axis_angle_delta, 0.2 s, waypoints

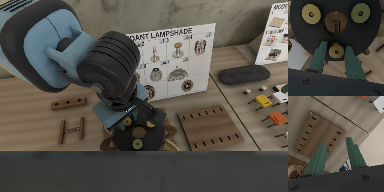R 374 -417 249, 0 1 -100, -55 -83 -1, 36. L 312 47 195, -1 0 -100, -68 73 1, 32. Base. Head 0 57. Camera 178 0 532, 54 0 -84, 0 -100 0

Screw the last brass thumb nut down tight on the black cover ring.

left position: 0.0 0.1 0.1; rotation: -0.03 0.00 1.00 0.5; gripper: 0.2
base: 0.0 0.0 0.0
